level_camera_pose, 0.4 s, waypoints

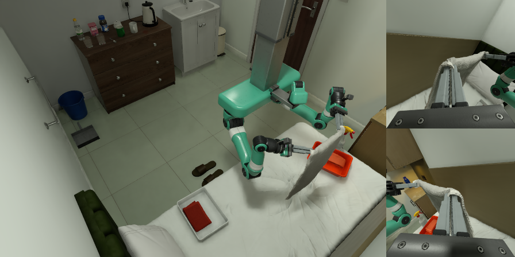R 528 943 701, 98 17 -6, -13 41 -90, 3. L 724 944 842, -24 18 -95, -90 -41 15, 3. Base. Camera 2087, -2 74 67, 100 2 0
R632736425598517494487541410003 L681736461476518405410459515003 B500500500

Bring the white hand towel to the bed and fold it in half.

R632736426598517494487541410000 L681736461476518405410459515000 B505500500
